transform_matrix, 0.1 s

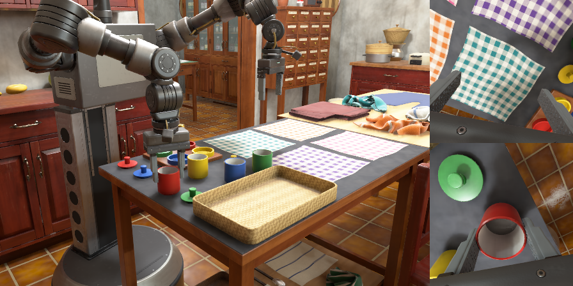R 547 -220 46, 0 0 -100, -50 -86 0, 59. L 588 255 196, 0 0 -100, 0 -100 0, 110. Base. Camera 1182 -866 418, -57 76 -30, 80 59 -1
right matrix: 0.864 -0.503 0.001 0.547 -0.503 -0.864 0.000 -0.220 0.001 0.000 -1.000 0.046; gripper: 0.059
left matrix: 1.000 0.000 0.000 0.588 0.000 -1.000 0.000 0.255 0.000 0.000 -1.000 0.196; gripper: 0.110
base: 0.000 0.000 0.000

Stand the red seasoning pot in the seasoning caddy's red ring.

right matrix: 0.865 -0.502 0.002 0.547 -0.502 -0.865 -0.001 -0.220 0.002 0.000 -1.000 0.056; gripper: 0.049
